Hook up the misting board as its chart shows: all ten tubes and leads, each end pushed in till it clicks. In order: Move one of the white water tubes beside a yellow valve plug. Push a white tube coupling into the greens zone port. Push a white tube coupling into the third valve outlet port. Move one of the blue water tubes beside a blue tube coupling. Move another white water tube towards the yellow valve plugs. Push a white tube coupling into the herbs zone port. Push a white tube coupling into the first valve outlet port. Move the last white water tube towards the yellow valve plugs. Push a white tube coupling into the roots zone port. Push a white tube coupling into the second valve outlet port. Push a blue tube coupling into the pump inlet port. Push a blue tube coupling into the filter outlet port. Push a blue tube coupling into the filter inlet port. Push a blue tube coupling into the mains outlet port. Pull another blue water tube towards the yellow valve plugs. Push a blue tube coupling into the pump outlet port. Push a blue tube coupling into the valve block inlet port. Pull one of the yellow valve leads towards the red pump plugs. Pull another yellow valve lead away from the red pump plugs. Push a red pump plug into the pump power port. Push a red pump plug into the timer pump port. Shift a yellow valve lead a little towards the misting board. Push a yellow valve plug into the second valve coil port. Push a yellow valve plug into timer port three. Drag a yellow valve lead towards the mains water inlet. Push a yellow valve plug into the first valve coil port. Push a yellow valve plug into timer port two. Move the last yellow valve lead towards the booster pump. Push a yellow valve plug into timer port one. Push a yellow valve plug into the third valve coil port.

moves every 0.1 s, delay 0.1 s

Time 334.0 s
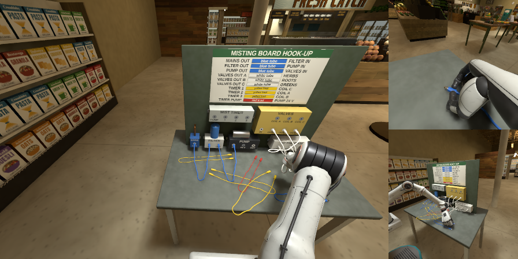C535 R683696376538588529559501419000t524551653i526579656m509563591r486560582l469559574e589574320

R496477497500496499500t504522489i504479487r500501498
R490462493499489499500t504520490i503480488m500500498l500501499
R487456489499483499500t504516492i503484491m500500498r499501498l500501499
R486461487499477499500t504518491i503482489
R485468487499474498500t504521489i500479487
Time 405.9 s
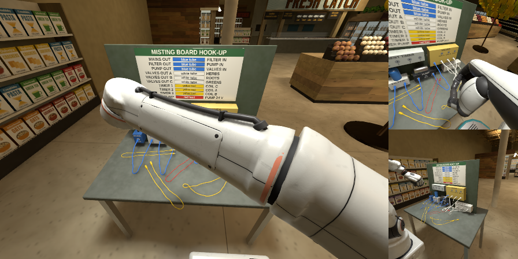C535 R481583363479592534584500554000t524558652i527575654m509562602r486557591l470556582e549531256

R517518545498515499500t503514493i503487493m500500495r500500496l501501496
R514526552499511499500t502508495i502493496m500500496r500500496l501501497
R513527552500509499500t501503498i501497499m500500496r500501496l500501497
R511525546501508500500t500499500i500502501m500500496r500501496l500501497
R509522539501506500500t500496501i499505502m500500496r500501496l500501497
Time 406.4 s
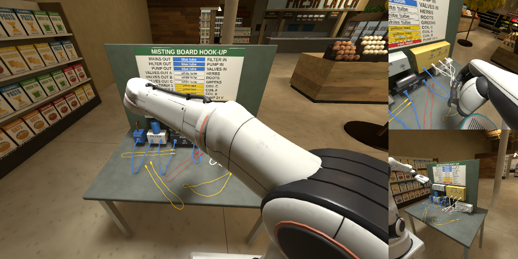C535 R488595388486593535594501535000t524558653i527575655m509562595r486558585l470558576e534532271

R507519532501505500500m500501496r500501496l500501497
R506517526501505500500t501500500i501500500m500501500r499502499l501500500
R505515519t501511495i502489495m500501502r499501502l500499502
R501514513502502500500t503519490i504481489m500500502r500501501l500499501
R470524498t503518490i503483489m500501498r500502498l500501498
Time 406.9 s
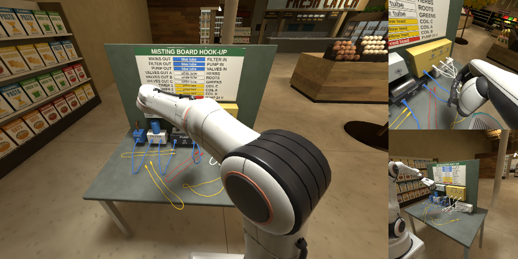C535 R490605401489593536596500528000t524559651i527574654m509563594r486559584l469558576e527536282

R431540482500501500500t502512494i503489493m500500496r500501496l500501497
R414544474t501507496i502493496m500501496r500501496l500501497
R420537476t501502498i500498498m500501496r500501497l500501497
R427531477t500497501i496503501m500501496r500501497l500501497
R431531478500499501500t499494502i498505502m500501497r499502498l500501498
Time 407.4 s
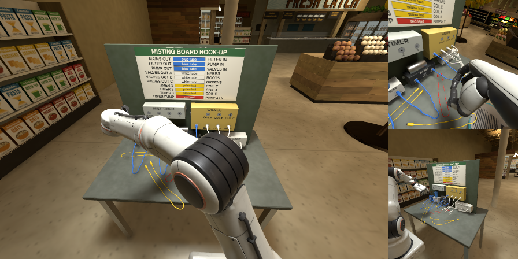C535 R450625390491593536596499526000t525558651i529575654m509564587r486561578l468560571e504547291

R435536479m500499503r500500502l501499502
R439542481t501504498i501496498m500498507r500498505l501498505
R446547482t503515493i503485492r500498505l501498505
R453550483t503521489i503480488m500500502r500500502l501499502
R461552486t503516492i500485491m500501498r500501498l500501498
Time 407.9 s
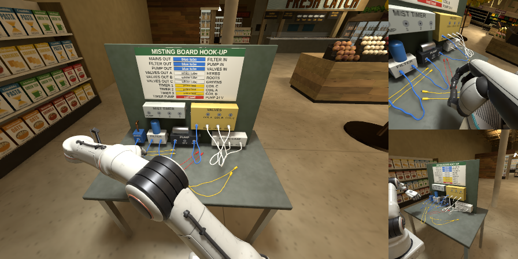C535 R419649380491593536596499526000t524559651i532573653m509563593r486560583l469558575e481568294

R467552488t502511494i498491494m500501496r500501496l500501497
R473552490t503506497i502494497m500501496l500501497
R478552491t501501499i500499499m500501496r499501497l500501497
R485550493t500496501i496504502m500501496r499501497
R489548494t500494502i498506502m500501498r500502498l500501499
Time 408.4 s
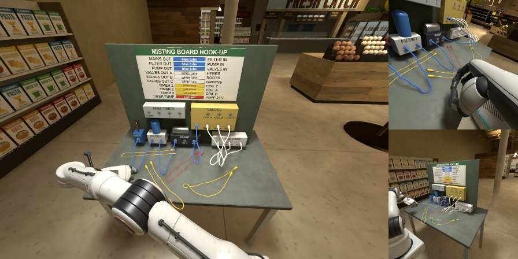C535 R405677375491593536596499526000t523557651i528575654m509565586r486561577l468560570e469590295

R493542495m500499504r500500502l501499503
R496534497t501504498i501496497m500498508r500498506l502498505
R499526499t503515493i503485492l502498505
R500520499t504521489i504480488m500500502r500499502l501500502
R501511499t503516492i500486492m500501497r500501498l500501498
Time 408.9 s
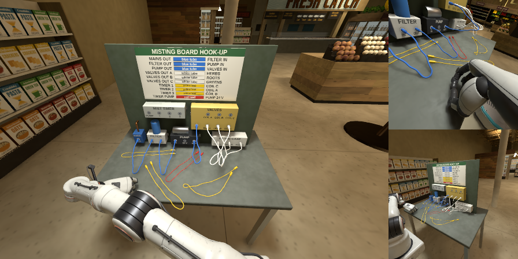C535 R402696373490593536596500527000t524559651i531573653m509563593r486560583l469558575e465601296

Rt502511495i499491495m500501496r500501496l500501497
Rt503506497i503495497m500501496l500501497
Rt502501499i501499499m500501496r500501497l500501497
Rt500497500i496503501m500501497l499501498
R501493499t500494501i498505501m500499501r500499500l500499501
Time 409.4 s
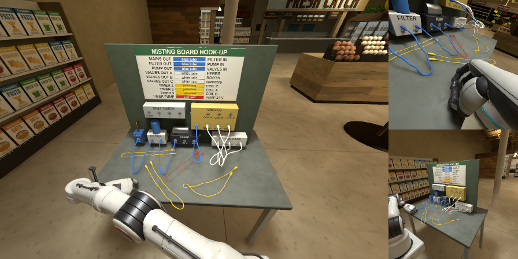C535 R402697373490593536596500527000t523558651i529575654m509565586r486561578l468560570e465601296

R501485499t500488502i498511502m500499508r500496505l501498504
R509479500500496499500t500485503i497516503m499498512r500496515l502497509
R521479502499491498500t500488502i498513502m499498515r500498513
R528479502498489498500t500494501i498506501m500499511
R532480501497487498500t501499501i499501500m500500506r500500503l500500502
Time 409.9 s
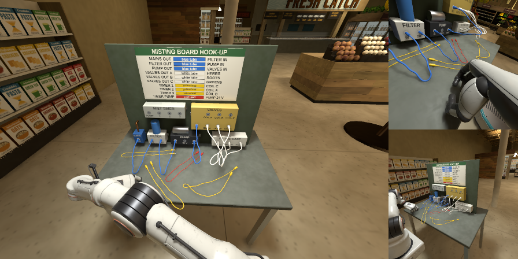C535 R409688374487593533592499538015t524541654i526592657m509562604r486557592l469557579e471584295

R537483501497485497500i499499500l500500502
R542486503497483496500t500502500l500500502
R546487503497481496500i500498500l500500502
R552488503496479496500i500499500l501500502
R555489503496477495500t500501500i499499500
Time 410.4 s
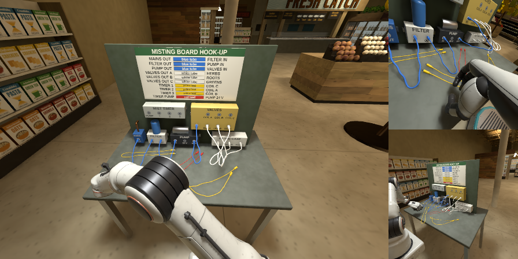C535 R432681375483596523573497568013t524542654i525591657m509562605r486557594l469557583e491557292

R555492504496477495500l501499502
R554495504496477495500
R553497503496477495500
R545500502496479496500
R536504502497482497500
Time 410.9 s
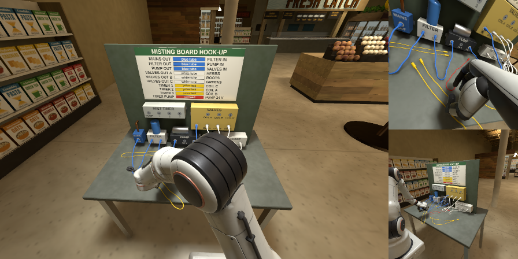C535 R459679377484598508536499593012t524543655i524591657m509562605r486557594l470556584e513542290

R524507502498488497500
R515509500499494498500t500501500
R507506500500498499500
hold
R501499500501500500500
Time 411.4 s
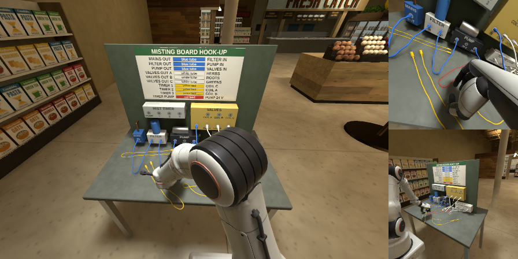C535 R467683377486599503524500597011t524544655i524591657m509562605r486557594l470556584e516542291

hold
hold
R496507507
R491515515
R489520519
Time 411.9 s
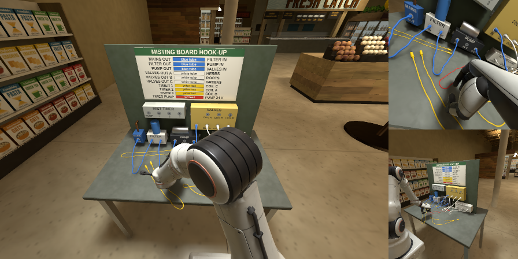C535 R465686381487599504524500597011t524544655i524591657m509562605r486557594l470556584e513544295

R491518517
R495515510
R499512503
R500509500
R501508499
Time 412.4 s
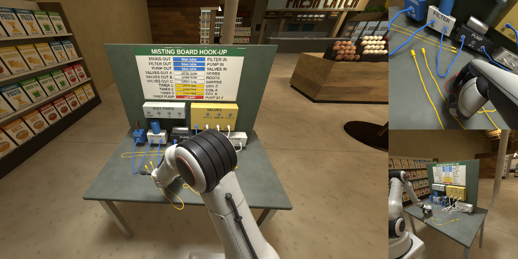C535 R462695385487599504524500597011t524544655i524591657m509562605r486557594l470556584e508550302

hold
R501500499
hold
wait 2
R501501500
R501502500
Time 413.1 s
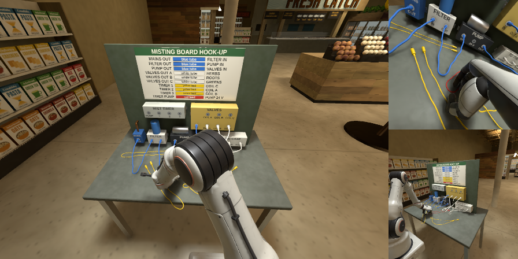C535 R462696385486599504524499597011t524544655i524591657m509562605r486557594l470556584e507551302

R500502499
R500502499
R501502499
R501499499
Rt501502499i501497499m500500498r500501498l500500499
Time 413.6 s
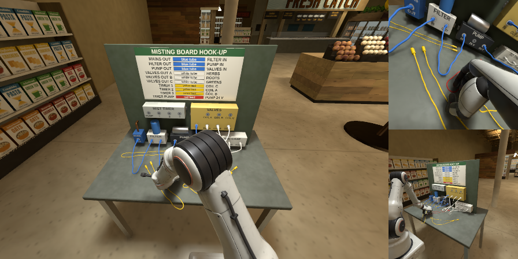C535 R462697386486599504524499597011t524544654i525590657m509562605r486557594l470556584e507552303

R501499499t501505498i501494497m500499495r500500496l500500496
Rt501506498i501493497r500500496l501501496
Rt500505499m500500495r500500496l501501496
Rm500500495r499500496l501501496
Rt500500502i500499503m500501506r499500505l500499505
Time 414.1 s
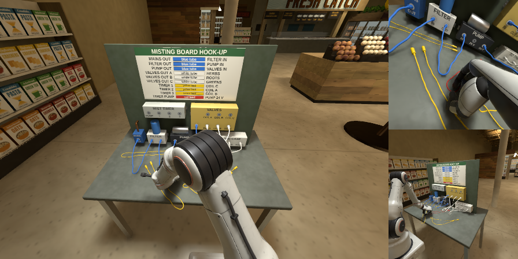C535 R462697385486599504524499597001t525550652i526584654m509561598r486557588l470557579e507552303

Rt500501502i500499503
Rt500502502i500497502
Rt499504501i500495500
Rt499504500i500495500
Rt500504500i501495500
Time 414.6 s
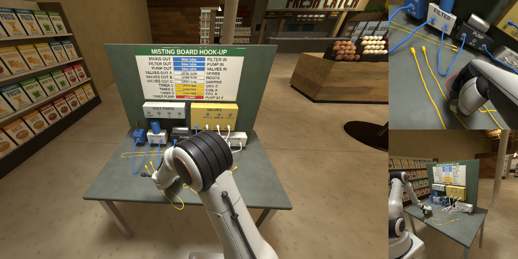C535 R462697385486599504524499597000t524554655i526580657m509562605r486557594l470555585e507552303

Rt500504500i501495500
R501500499t500504500i500495500
Rt500504500i500495499
Rt500505499i501495498
R501501499t500500499i500498499
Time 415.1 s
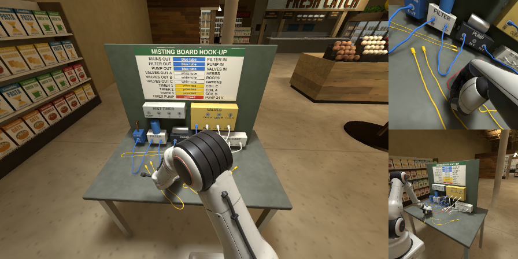C535 R462697386486599504524499597000t524558655i526575658m509562605r486557594l470555585e507551303

Rt501503498i501496498m500500499r500500499l500500499
Rt501505497i501494496m500499495r500500496l501500496
R501498499t501511495i502489494
R501497499t503518490i504482489m500500495r500500496l501501496
R501493499t504523486i505477484m500500495r500500496l501501496
R501487499t504522487i505479485r500501496
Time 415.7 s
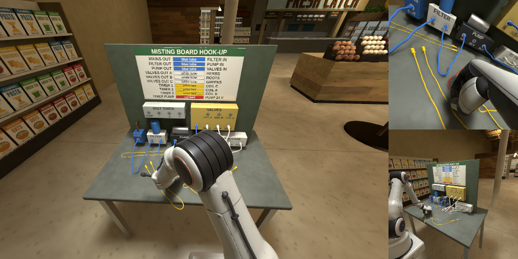C535 R462696385486599504524499597000t524558655i526574657m509562599r486557589l470556580e508551302

R500476499t503518490i504483489m500500496r500501496l500501497
R499466498t502514493i503487492m500500496r500501496l500501497
R499460496t502513493i503488492m500500496r500501496l500501497
R499459495t502515492i503485491m500500496r500501496l500501497
R498459495499500500500t502517490i502483489m500501497l500501497
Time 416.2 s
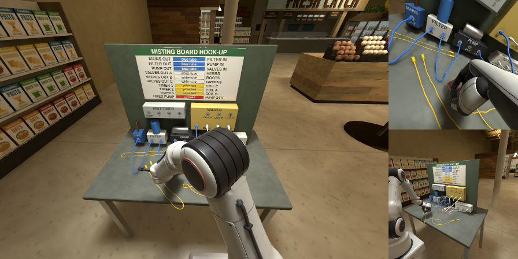C535 R461680384486599505524499597000t526558655i529574658m509561592r486558583l469558575e515543293

R498459496t501519489i501481487m500502498r499502498l500501498
R498468497t502522487i503479485
R500484497t504524485i505477483r499502499
Ri505477484r500502499
Rt504522487i505478485m500501499
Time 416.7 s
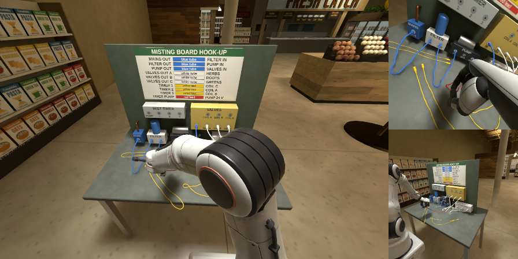C535 R460665383486599504524499597000t524558655i526574658m509563589r485560580l469559572e520539287

Rt503518489i504482488m500501498r500502498l500501499
R501497500t502514492i503486491m500501497l500501498
R501480500t502511494i503488493m500500499l500501499
R500459499l501500500
R500449498t501514492i501486491m500500502r500500501l501499501
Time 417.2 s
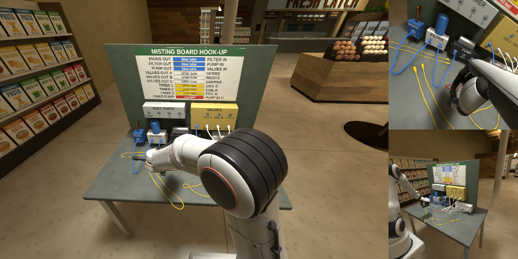C535 R460660383486599504524499597000t526558655i529574658m510564587r486562578l468560571e523537283

R501449498t500517490i500484489
R501448499t500519489i500482488
R501449499t502521488i502480486
R505452500t504523486i505478484
R511457501t504524485i505477483
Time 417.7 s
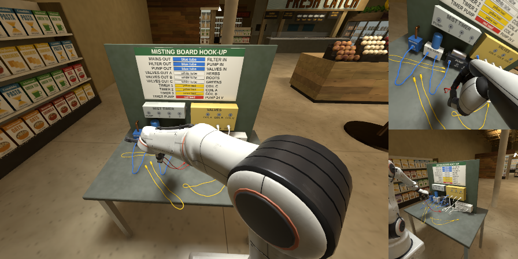C535 R461632383486599505524499597000t524558655i526574658m510565589r486562579l469560571e531533274

R514460503
R514459503
R514459503
R514459503
R514459504
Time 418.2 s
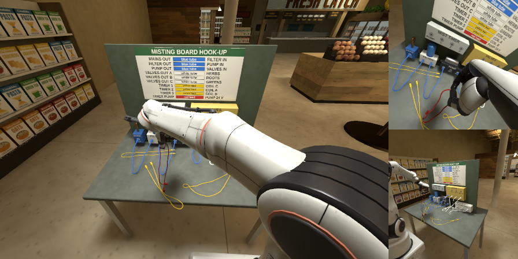C535 R467610384486599504524499597000t524558655i527574658m510565589r486562579l469560571e537532268

R514461504
R509474501
R504490500t504523486i505478484
hold
Rt503519489i504481487m500500499
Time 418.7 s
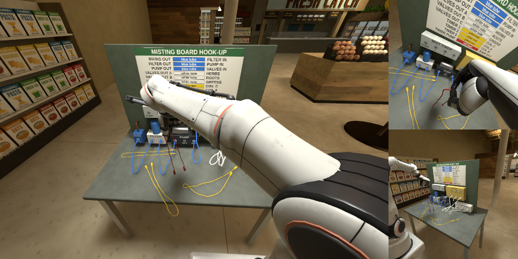C535 R472597386486599504524499597000t524558655i526574658m510565589r486562579l469560571e538532267

Rt502515491i503485490m500500498r499501498l500501499
R501499498t502512494i503488493
R502494492500498500500m499500500r500500499l501500500
R504488483500494500500i500488492m500500501r500499501
R506480471500486500500t499512493l501499501
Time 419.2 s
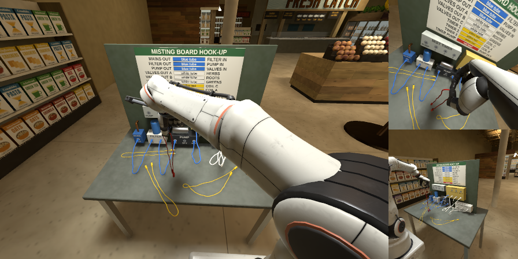C535 R472596383486599504522499598000t527558656i530574658m509565587r486562578l468560571e541531264

R508474461500477500500i500487492m500500501
R509470458500473501500t502515491i503485490
R509471460500472501500t503518490i504482489
R509475466499472500500t502520488i503480486
R510479472499471500500t503522487i504479485
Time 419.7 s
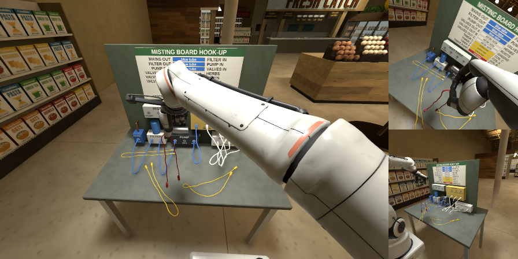C535 R476583363486599499478498598000t524558655i526574658m509565588r486561579l468559571e552533246

R510483480498471501500t504524485i505477483
R510488486498472501500
R510493495499472500500
R511497503499472500500
R512503511498471501500
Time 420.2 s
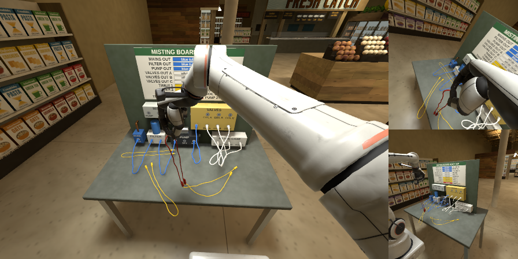C535 R481576355490599493431498573000t525559655i527574658m509565588r486561579l468559571e548532246

R512508519498471501500
R512513527499472500500
R513518533499471500500
R512522538498472500500
R512524541498474500500
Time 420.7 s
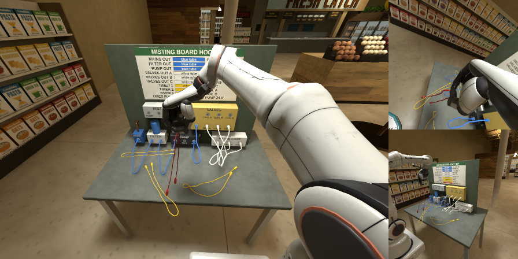C535 R488582368496599489404499527000t525559655i527574658m509565588r486561579l468559571e541532275

R511525540499476500500
R510525538499478500500
R508523533500480500500
R507520527500483500500
R505516520500487499500
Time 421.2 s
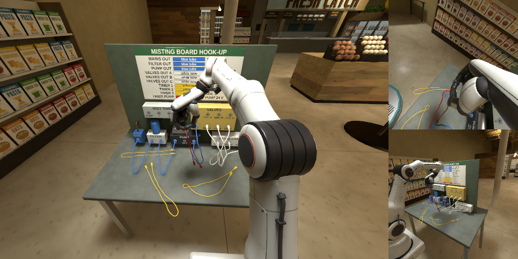C535 R492595388501599488401499484000t525559655i527574658m509565588r486561579l468559571e537545307

R504514515500492499500
R483520503500495499500
R442535487499498500500
R412543475
R410539474
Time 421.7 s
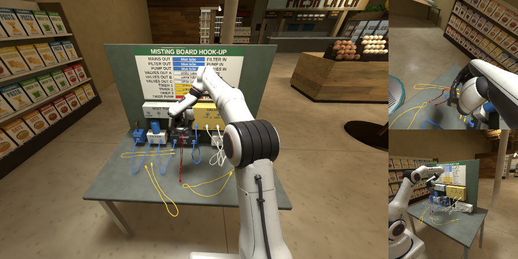C535 R477609389504599486404500472000t525559655i527574658m509565588r486561579l468559571e528550312

R419532477
R423532479
R427536480501501502500
R431542481
R437548483
